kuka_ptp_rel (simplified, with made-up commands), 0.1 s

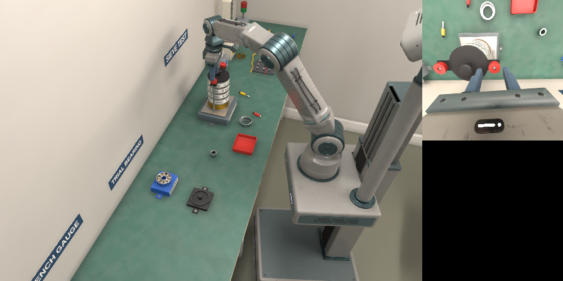R joints 9 31 -43 82 22 75 138, 490 -335 1063, 0 0 -100, 21 98 0, 44. Torso joints 482. Base. Camera 430 909 1927, 4 -70 -71, -100 -5 -1

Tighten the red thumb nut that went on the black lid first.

PTP_REL {A1 3.36, A2 0.50, A3 1.83, A4 -2.58, A5 -0.59, A6 1.32, A7 -8.95}
